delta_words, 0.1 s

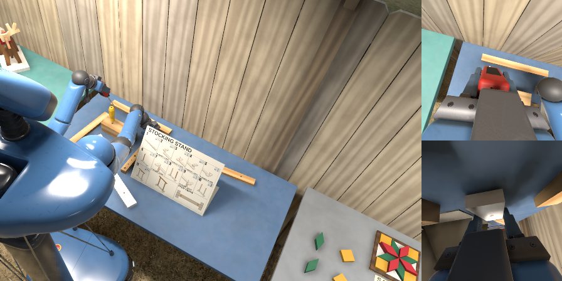R -50 1519 1180, 62 71 -35, 49 1 87, 48. L -371 1305 1341, 28 78 57, 91 -3 -41, 46. Base. Camera 1544, 12 77 63, 99 -15 0

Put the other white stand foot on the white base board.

R up 20 tipaway 0 close 10 L up 1 near 1 tipaway 0 close 10 B500500500
